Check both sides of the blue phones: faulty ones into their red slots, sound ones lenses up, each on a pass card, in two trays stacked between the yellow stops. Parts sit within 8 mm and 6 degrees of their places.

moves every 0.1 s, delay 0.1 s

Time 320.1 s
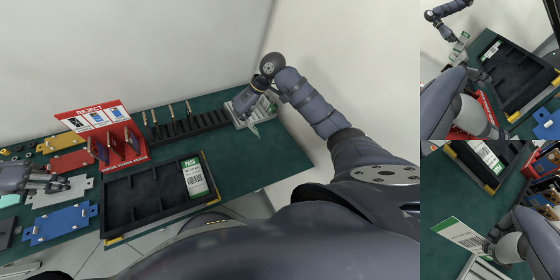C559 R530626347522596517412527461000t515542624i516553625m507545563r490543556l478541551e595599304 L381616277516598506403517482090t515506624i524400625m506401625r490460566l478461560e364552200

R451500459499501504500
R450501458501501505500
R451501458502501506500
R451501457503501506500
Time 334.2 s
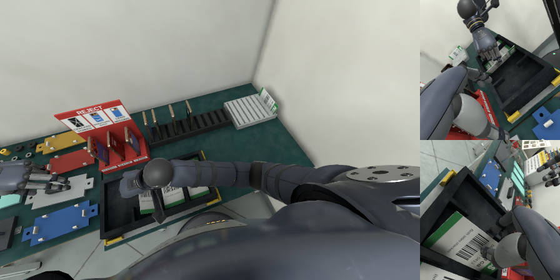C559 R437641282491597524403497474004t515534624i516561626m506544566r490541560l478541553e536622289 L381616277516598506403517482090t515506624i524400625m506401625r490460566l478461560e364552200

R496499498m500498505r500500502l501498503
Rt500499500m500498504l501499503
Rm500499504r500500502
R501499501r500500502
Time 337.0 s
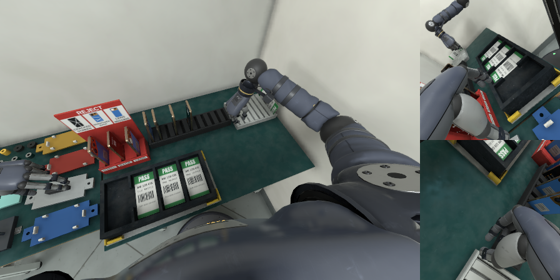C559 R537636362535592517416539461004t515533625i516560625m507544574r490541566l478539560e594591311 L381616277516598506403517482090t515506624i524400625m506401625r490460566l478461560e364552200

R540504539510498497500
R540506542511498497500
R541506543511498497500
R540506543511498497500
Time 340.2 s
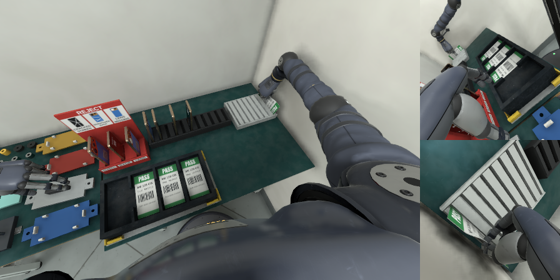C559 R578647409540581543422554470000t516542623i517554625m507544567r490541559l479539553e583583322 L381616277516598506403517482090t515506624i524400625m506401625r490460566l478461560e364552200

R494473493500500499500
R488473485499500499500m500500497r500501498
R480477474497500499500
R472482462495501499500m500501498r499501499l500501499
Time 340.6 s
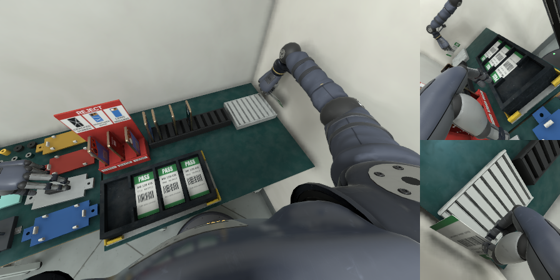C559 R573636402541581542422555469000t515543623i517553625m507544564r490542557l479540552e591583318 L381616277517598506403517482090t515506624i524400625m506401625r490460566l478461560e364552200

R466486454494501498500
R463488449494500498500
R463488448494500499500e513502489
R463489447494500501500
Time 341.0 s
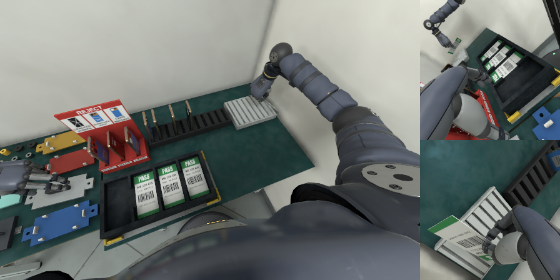C559 R558631381543583535424554465000t515543623i517553625m507545563r490542556l478541551e598585312 L381616277517598506403517482090t515506624i524400625m506401625r490460566l478461560e364552200

R462489448493501502500t502507498r500501500
R461490449493501503500
R459491453493501504500
R457495458494502505500
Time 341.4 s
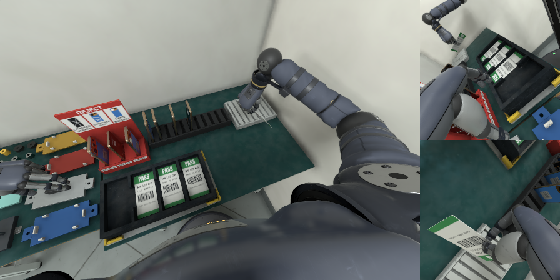C559 R542626359540587528422548461000t516543623i517554625m507545563r490543556l478541551e599588310 L381616277516598506403517482090t515506624i524400625m506401625r490460566l478461560e364552200

R453497463495502506500
R449499464496502506500
R447500464496501506500
R446501464497501507500
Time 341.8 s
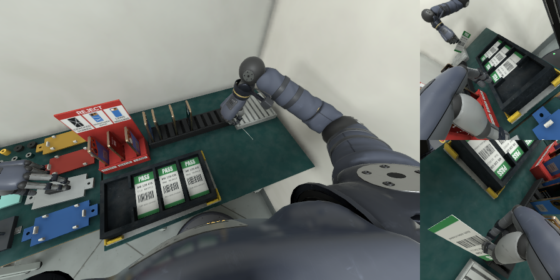C559 R520626343533592521417539461000t516543623i517554625m507545563r490543556l478541551e590594312 L381616277516598506403517482090t515506624i524400625m506401625r490460566l478461560e364552200

R446500464497502507500
R446500464498502507500
R448500465499501507500
R450501466500501508500t503507497
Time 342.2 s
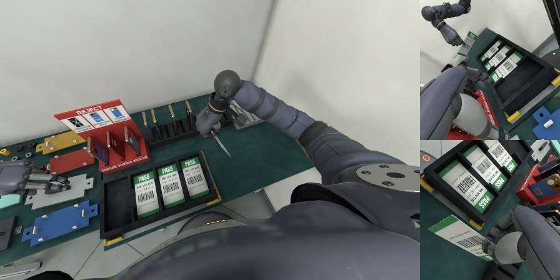C559 R497626327525595518413530461000t516543623i517554625m507545563r490543556l478541551e575602313 L381616277516598506403517482090t515506624i524400625m506401625r490460566l478461560e364552200

R450500466500501508500
R449500465501501508500
R447500464502501508500
R447500463502501509500
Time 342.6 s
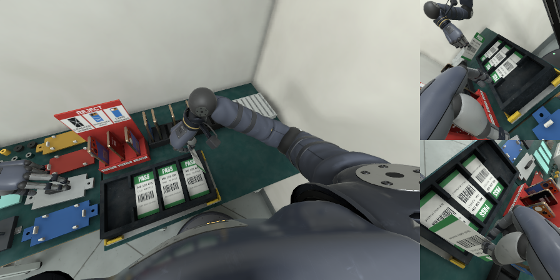C559 R475626312514597519409520463000t516543623i517553625m507545563r490543556l478541551e559608311 L381616277516598506403517482090t515506624i524400625m506401625r490460566l478461560e364552200

R447500463502501509500
R447501463502501510500e459514483
R447501463502501510500e460513480
R448500463503500510500e461510480
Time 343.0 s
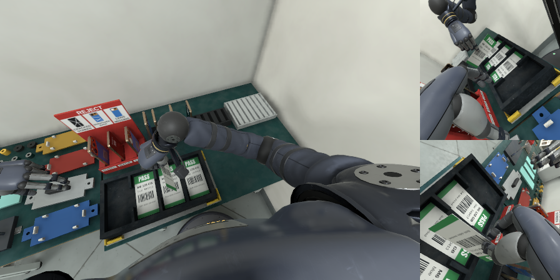C559 R454626298503598521407510465000t516543623i517553625m507545563r490543556l478541551e546612307 L381616277516598506403517482090t515506624i524400625m506401625r490460566l478461560e364552200

R450501465503500508500e462504483
R453502468502500506500e465493496
R459503473501500505500e469483508
R465505477e472479511
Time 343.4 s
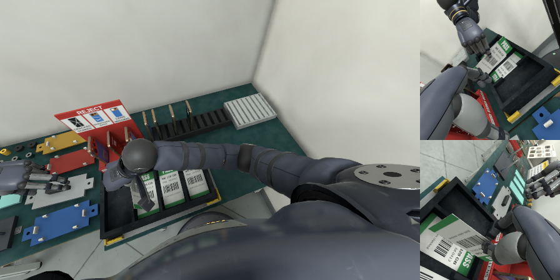C559 R431627282492597525406501465000t516543623i517553625m507545563r490543556l478541551e526611302 L381616277516598506403517482090t515506624i524400625m506401625r490460566l478461560e364552200

R474505483e477481509
R485503490e486487506
R493502496e494493504
hold
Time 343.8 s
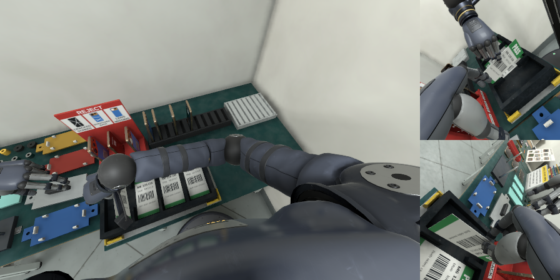C559 R423628277491597524406500465000t516543623i517553625m507545563r490543556l478541551e519605305 L381616277517598506403517482090t515506624i524400625m506401625r490460566l478461560e364552200

hold
hold
hold
R501502501499502502500e505501502
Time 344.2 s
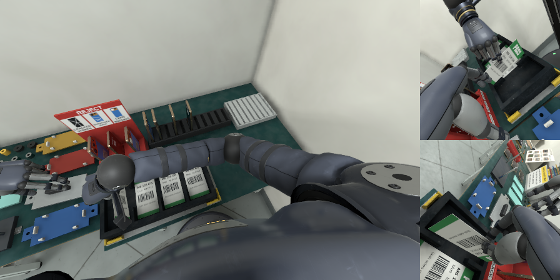C559 R423629277491597524406500465000t516543623i517553625m507545563r490543556l478541551e519605305 L381616277516598506403517482090t515506624i524400625m506401625r490460566l478461560e364552200

R503505502498503505500e512502505
R504509504497505508500e520505506
R505513505496505510500e525511501
R506515503496504508500e523514497
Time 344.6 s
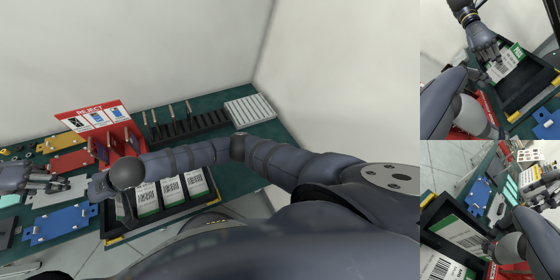C559 R424632278483596521405489471000t516543623i517553625m507545563r490543556l478541551e526607306 L381616277517598506403517482090t515506624i524400625m506401625r490460566l478461560e364552200

R505515502498502505500
R503511501t503507498i501490496
R502508501t502505499i500492497
R501504500t501502500i500497499
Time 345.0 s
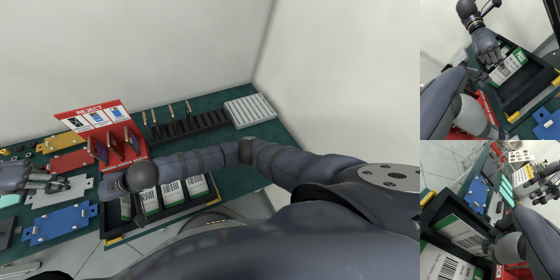C559 R425637279479596520405484473000t516542623i517553625m507545563r490543556l478541551e531610305 L381616277517598506403517482090t515506624i524400625m506401625r490460566l478461560e364552200

R500502499t500499500i501501500
R491505496t500498499i501502500
R482509493t500497500i500503500e483496497
R480511492t500496500i499504500e480491501
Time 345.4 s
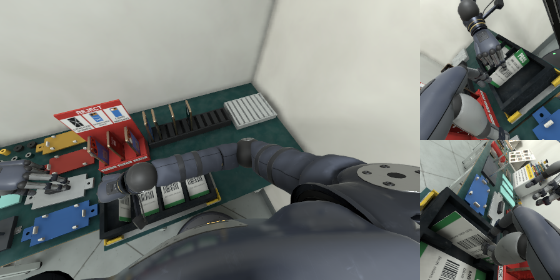C559 R421639277479596520405485473000t516540623i517556625m507545563r490543556l478541551e527610304 L381616277516598506403517482090t515506624i524400625m506401625r490460566l478461560e364552200

R481508494t500492501i499506500m500499505r500498503l500500503e483492499
R482503494i499505500m500499504r500497504l500499503e483496494
R482499493t499494501i499504500m500499508r500498506l501498506e482497493
R488498495m500500504r500500504
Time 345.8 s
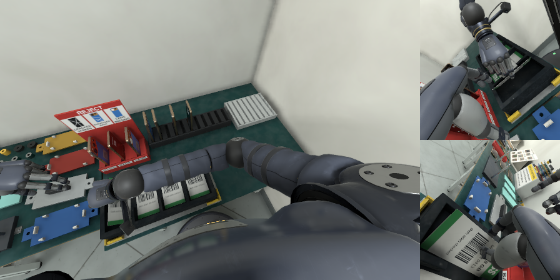C559 R413642274479596520405485473005t516533624i516562625m507544567r490540560l478540555e519608302 L381616277516598506403517482090t515506624i524400625m506401625r490460566l478461560e364552200

Rm500501504r500500503l500500503
Rt500499500m500500502r500500502l500500502
Rm499500502r500500502
Rm499500502r500500502
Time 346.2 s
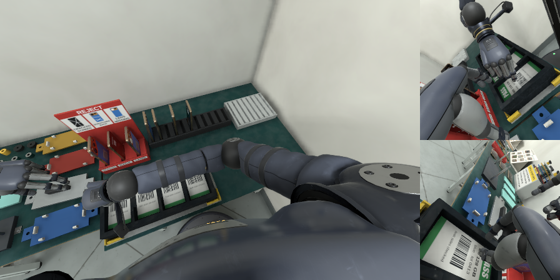C559 R412641274479596520405485473007t515531624i516563625m507544572r490540564l478539558e518607302 L381616277517598506403517482090t515506624i524400625m506401625r490460566l478461560e364552200

Rm500500502r500500502l501500501
R501498500499501500500m500500502
R501496502
R505491508499505500500t500491500i499509500e503496506
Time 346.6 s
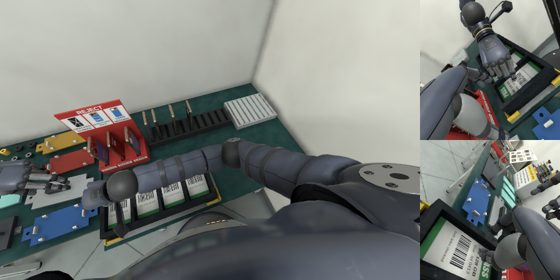C559 R412640274479596519405484474007t515531624i516563625m506544574r490540566l479539559e519607302 L381616277517598506403517482090t515506624i524400625m506401625r490460566l478461560e364552200

R511485516498511500500t500483500i499517500e507491513
R518481527495518500500t500476500i500524500e512487521
R525480538493526500500t500473500i500527500e517481528
R529481545492530500500t500478500i500521500e521486523
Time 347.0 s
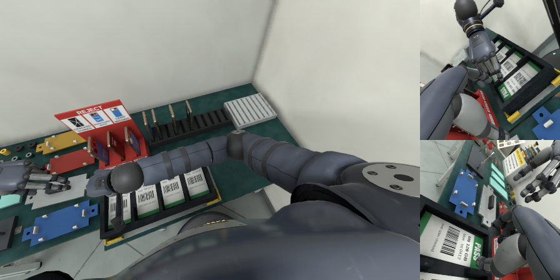C559 R420633285484597518401483500043t515508625i515587626m506544574r490540566l479539559e524602311 L381616277517598506403517482090t515506624i524400625m506401625r490460566l478461560e364552200

R530482545492531500500e522496512
R530483544492531500500
R529483544492530500500
R529483545492531499500
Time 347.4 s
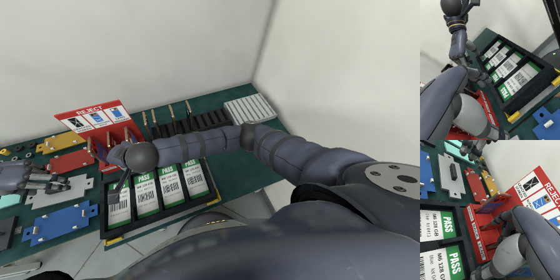C559 R432626304490599511412486545063t515494625i515599625m506544574r490540566l479539559e533602314 L381616277516598506403517482090t515506624i524400625m506401625r490460566l478461560e364552200

R531483548492532499500
R532485549492532499500e511497506
R532489548492531500500
R531494547493528500500
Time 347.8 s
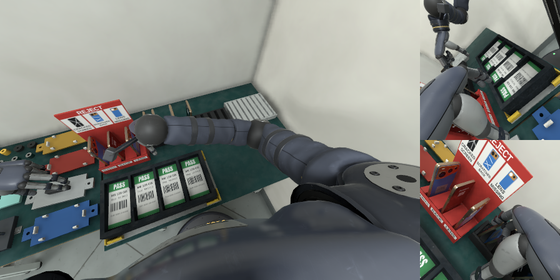C559 R446619324493600503442494581063t515494625i515599625m506544574r490540566l479539559e538601316 L381616277517598506403517482090t515506624i524400625m506401625r490460566l478461560e364552200

R531499546494523499500
R532501547496516499500
R532502547498508499500
R532502547500503500500e530491509
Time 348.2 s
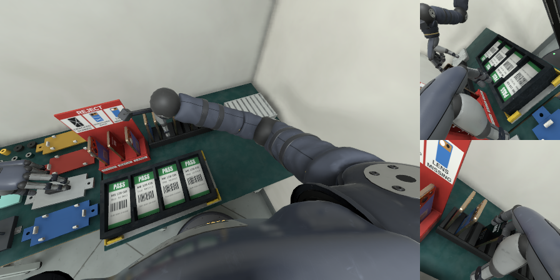C559 R459620344494600497464501593063t515494625i515599625m506544574r490540566l479539559e547600318 L381616277517598506403517482090t515506624i524400625m506401625r490460566l478461560e364552200

R532501547e529494505
R531501545e524496502
R529503542
R523502533
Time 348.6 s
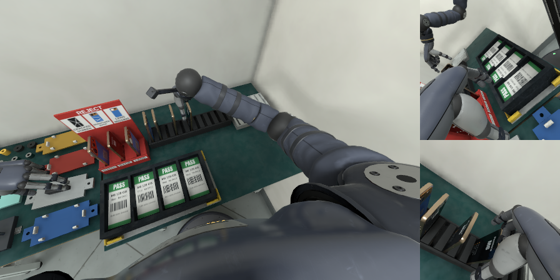C559 R472620364494600498465500594063t515494625i515599625m506544574r490540566l479539559e557598320 L381616277516598506403517482090t515506624i524400625m506401625r490460566l478461560e364552200

R514500521
R506500509500500500500
R502500503
hold
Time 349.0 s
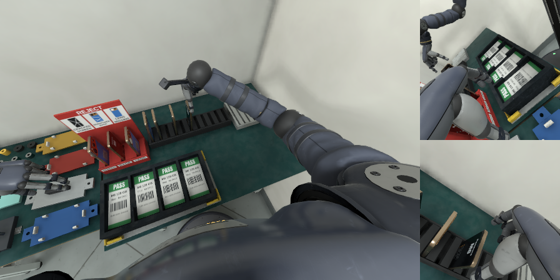C559 R476621370494600497465500594063t515494625i515599625m506544574r490540566l479539559e560597321 L381616277516598506403517482090t515506624i524400625m506401625r490460566l478461560e364552200

hold
hold
R500504499
R500509499
R499516499
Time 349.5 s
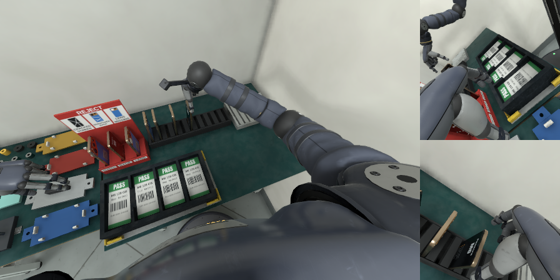C559 R476622369494600498465500594063t515494625i515599625m506544574r490540566l479539559e560597320 L381616277516598506403517482090t515506624i524400625m506401625r490460566l478461560e364552200

R498520499t500504500i500496500
R499519499i500495500
R500514500t500504500
Rt500504500i500496500
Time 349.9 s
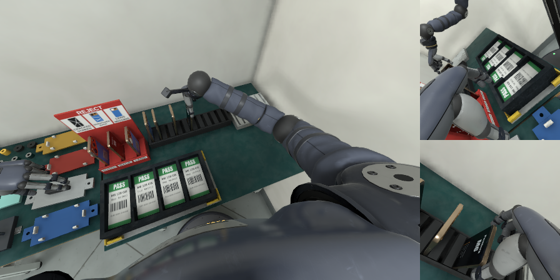C559 R475630369494600498465500594056t515498625i515595626m506544574r490540566l479539559e560600318 L381616277516598506403517482090t515506624i524400625m506401625r490460566l478461560e364552200

R500502499t500504500i500496500
Rt500504500i500496500
R500500500t500504500i500496500
hold
Rt500512501i501488501m500500498r500500498l500500498
Rt500521500i501480500m500500497r500500497
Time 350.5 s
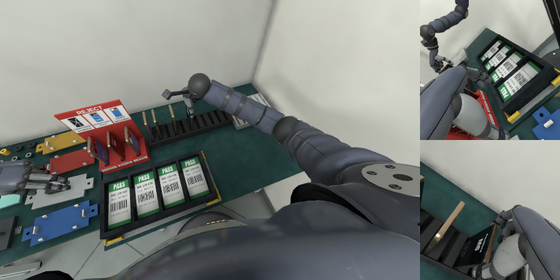C559 R475630369494600498465500594051t515502625i515591625m506544574r490540565l479539559e560600318 L381616277516598506403517482090t515506624i524400625m506401625r490460566l478461560e364552200

Rt501522500i501478500m500500497l501500497
R500499500t501523499i501478499m500500497r500500497
R500496500m500500497r500500497l501501498
R500492500m500500497l500500498
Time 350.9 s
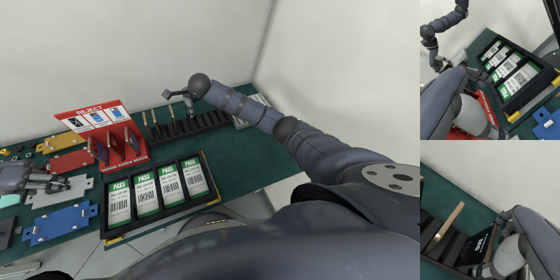C559 R475630369494600498465500594049t515503625i515590626m506544570r490540562l479540556e560600318 L381616277516598506403517482090t515506624i524400625m506401625r490460566l478461560e364552200

R501483500m500500497r500500497l500500498
R502474499
R505467495m500500497r500501497l500501498
R508467487e506489507
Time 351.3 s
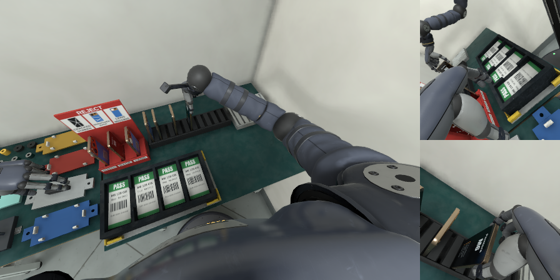C559 R476620368494600498465500594049t515503625i515590626m506544566r490540559l479540554e560597320 L381616277517598506403517482090t515506624i524400625m506401625r490460566l478461560e364552200

R512472472m500500497r500501498l500501498e512494503
R513478458500499500500e514500498
R507484450500494499500e510503496
R496488449500488499500m500501499r500501499l500501499e502503497
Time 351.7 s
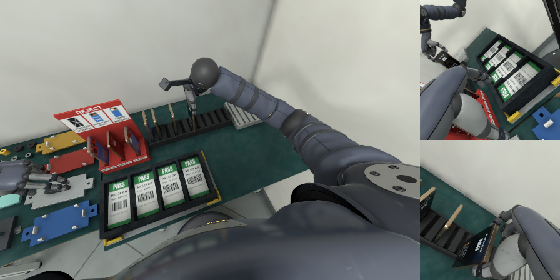C559 R480610353494600498462499592049t515503625i515590626m506544564r490541557l478541552e565596320 L381616277517598506403517482090t515506624i524400625m506401625r490460566l478461560e364552200

R479494453501481499500e491502500
R463498458501475499500
R452499460502470499500
R447499460502467499500
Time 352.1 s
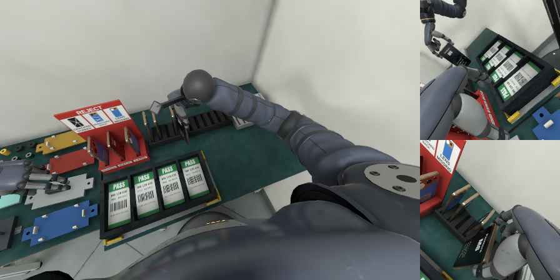C559 R467608334496600499432498574049t515503625i515590626m506545563r490542556l478542551e558597321 L381616277516598506403517482090t515506624i524400625m506401625r490460566l478461560e364552200

R447499460502467499500
R449499461502468499500
R451500462502469499500
R451500463502469500500
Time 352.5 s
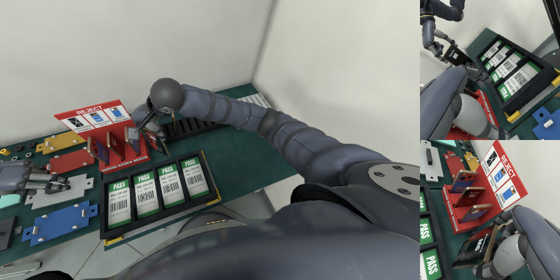C559 R445608317499600501406498534049t515503625i515590626m506545563r490542556l478542551e541595322 L381616277516598506403517482090t515506624i524400625m506401625r490460566l478461560e364552200

R451499463502469500500
R451499462502470500500e456485496
R451500463502470500500e457473500
R453501465501472500500e459464501
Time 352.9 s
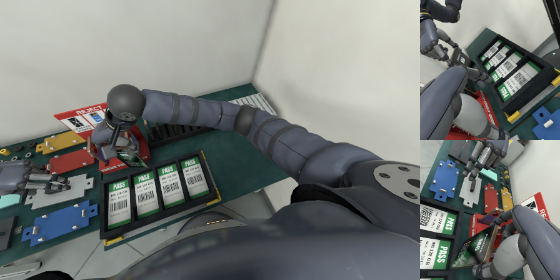C559 R425608301499600504401499490049t515503625i515590626m506545563r490542556l478542551e522587321 L381616277516598506403517482090t515506624i524400625m506401625r490460566l478461560e364552200

R460503470501478500500e464464499
R468504476501485500500e471471496
R480503485500492500500e482480497
R489501492500497501500e490489498
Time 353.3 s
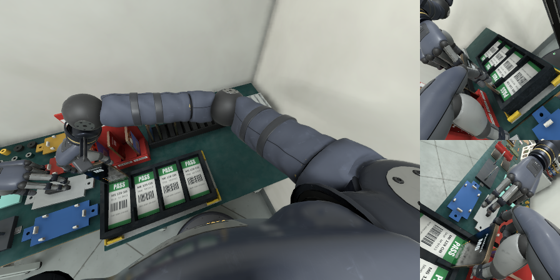C559 R411610290499600505406501466049t515503625i515590626m506545563r490542556l478542551e509574319 L381617277517598506403517482090t515506624i524400625m506401625r490460566l478461560e364552200

Re497495500
hold
hold
R500500500
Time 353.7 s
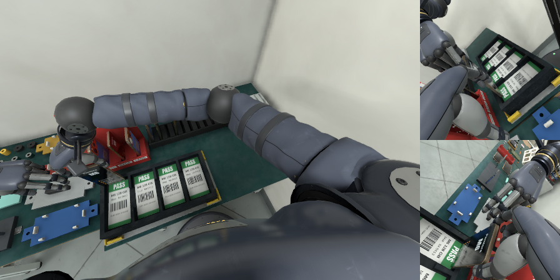C559 R410610290498600505406500465049t515503625i515590626m506545563r490542556l478542551e508573319 L381616277516598506403517482090t515506624i524400625m506401625r490460566l478461560e364552200

R499501500
R498506502499502500500e499496501
R498511503499504500500e500491503
R498516504e500492503
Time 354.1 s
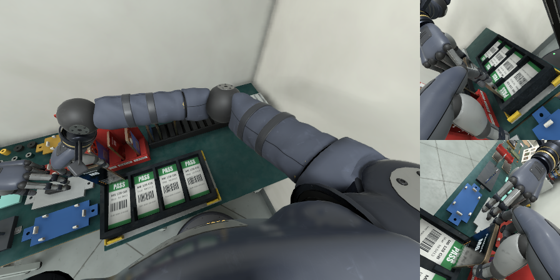C559 R409613290498600504405500468049t515503625i515590626m506545563r490542556l478542551e508572320 L381616277517598506403517482090t515506624i524400625m506401625r490460566l478461560e364552200

R499518503e500498501
R500513501e499503499
R502506497
R506502486
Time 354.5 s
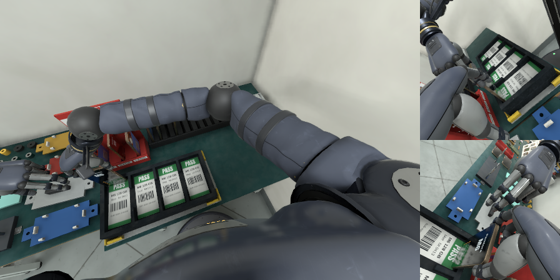C559 R409618290498600504405500469049t515503625i515590626m506545563r490542556l478542551e508572320 L381616277517598506403517482090t515506624i524400625m506401625r490460566l478461560e364552200

R510504475
R512508467
R513513465500500499500t500522499i502478499r499501499
R513518466
